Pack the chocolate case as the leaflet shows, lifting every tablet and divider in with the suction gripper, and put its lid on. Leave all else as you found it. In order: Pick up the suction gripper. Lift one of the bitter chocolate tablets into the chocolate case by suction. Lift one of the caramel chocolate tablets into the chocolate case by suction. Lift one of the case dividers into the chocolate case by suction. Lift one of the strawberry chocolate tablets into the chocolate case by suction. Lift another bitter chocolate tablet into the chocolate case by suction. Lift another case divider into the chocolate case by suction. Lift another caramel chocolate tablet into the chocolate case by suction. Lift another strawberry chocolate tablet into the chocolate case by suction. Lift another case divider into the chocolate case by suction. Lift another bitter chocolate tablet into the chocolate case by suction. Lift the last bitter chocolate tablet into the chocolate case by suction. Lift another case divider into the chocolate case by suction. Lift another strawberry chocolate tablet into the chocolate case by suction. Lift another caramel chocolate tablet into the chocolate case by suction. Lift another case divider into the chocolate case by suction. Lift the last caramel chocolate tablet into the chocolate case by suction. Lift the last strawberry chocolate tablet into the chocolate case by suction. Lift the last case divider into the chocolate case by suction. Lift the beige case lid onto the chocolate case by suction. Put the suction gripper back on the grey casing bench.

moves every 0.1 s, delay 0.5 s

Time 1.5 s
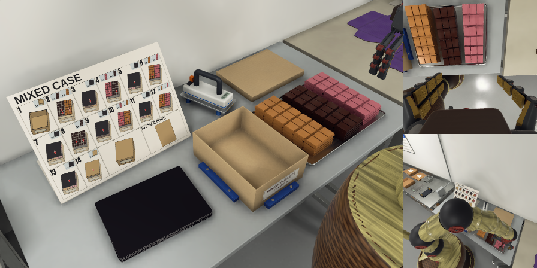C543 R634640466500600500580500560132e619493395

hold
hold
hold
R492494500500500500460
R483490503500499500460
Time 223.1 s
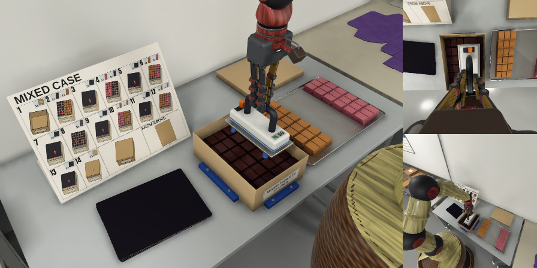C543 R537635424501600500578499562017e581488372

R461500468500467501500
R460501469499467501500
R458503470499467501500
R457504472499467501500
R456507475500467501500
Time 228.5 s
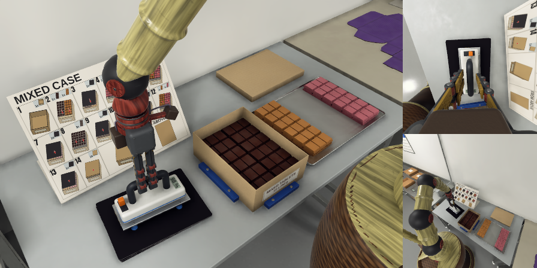C543 R464660381496600498451500587032e533512363

R502508495
R503504496
R505501494
R506501492
R506500493
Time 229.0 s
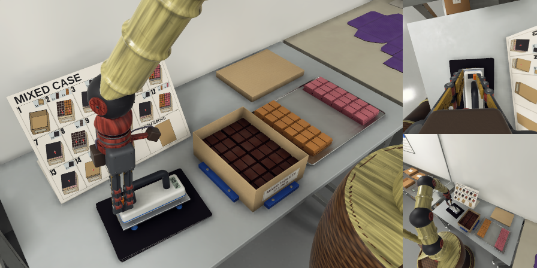C543 R454665372489599494451500587032e529516360

R504496496
R501491501
R498489511
R498489519
R508490522501500497500
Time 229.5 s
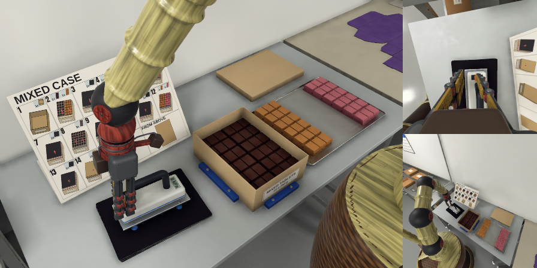C543 R455666370488599494451499587032e529517359

R520490522502500495500
R530490520504500493500
R533491518504500493500
R527492513504500494500
R519494509503500496500
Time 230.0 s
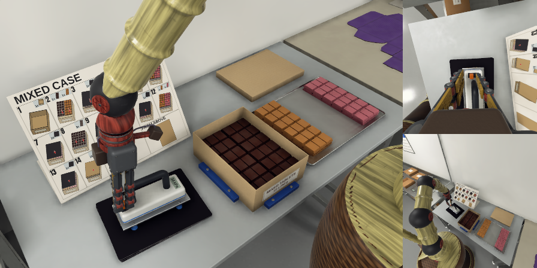C543 R455663375489599494451500587032e531515362

R510497505502500497500
hold
R502499500
hold
hold
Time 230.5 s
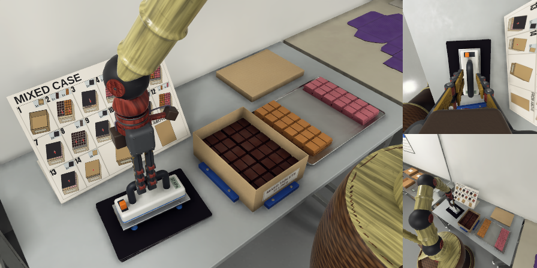C543 R468659384498600499451500587032e535511363

hold
R501498500500500500477
hold
hold
hold
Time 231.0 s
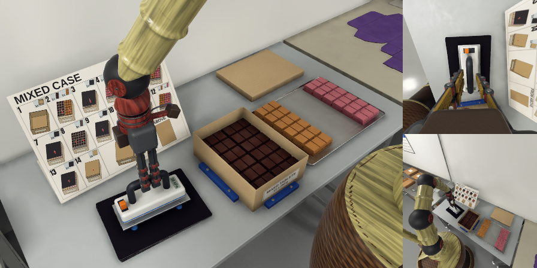C543 R469659384500600500451500587032e535511363

R502498499
hold
hold
hold
hold
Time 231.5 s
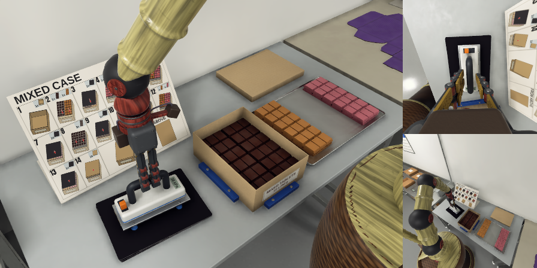C543 R469659384500600500451500587025e535511363

hold
R502496500
R502487500
R503474500
R509456499500503501500
